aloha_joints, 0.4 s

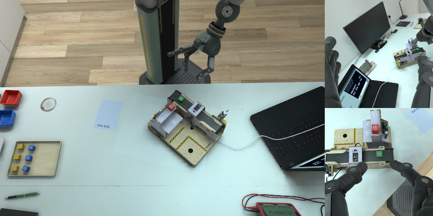R joints 104 1 -143 124 -74 1 20, 347 -264 266, 1 -64 -77, -100 -6 3, 36, tips 0 -28 145, 23 103 129, 0 26 147, -23 103 129. L joints 49 48 -33 96 -63 37 114, 558 99 551, 1 -98 -18, -90 7 -43, 126, tips 0 76 145, 23 -74 147, 0 -74 147, -23 -74 147. Torso joints 907. Camera 669 -691 1030, -35 29 -89, 70 71 -4
[0.858, 0.841, -0.570, 1.682, -1.091, 0.653, 1.988, 1.00, 0.000, 0.076, 0.145, 0.023, -0.074, 0.147, 0.000, -0.074, 0.147, -0.023, -0.074, 0.147, 1.816, 0.012, -2.492, 2.159, -1.297, 0.020, 0.341, 0.29, 0.000, -0.028, 0.145, 0.023, 0.103, 0.129, 0.000, 0.026, 0.147, -0.023, 0.103, 0.129, 0.907]

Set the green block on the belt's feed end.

done
